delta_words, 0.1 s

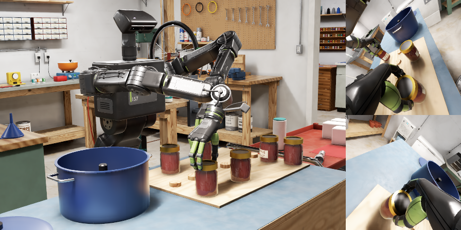R 95 392 1352, 0 100 0, -66 0 -75, 66, tips 15 8 124, 24 89 125, 6 89 125, -10 43 56, -22 42 51. L 109 391 1719, -1 100 0, 36 0 93, 65, tips 15 -9 124, 24 -89 125, 7 -90 125, -10 -43 55, -22 -42 51. Base. Camera 1383, 0 17 98, 100 3 0

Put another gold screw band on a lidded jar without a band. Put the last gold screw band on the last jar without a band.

R down 1 near 1 ccw 5 open 1t500498500i500502500m500502500r500499500l500500500 L down 1 ccw 5 open 1t500501500i500498500m500498500r500500500l501501501 B500500500
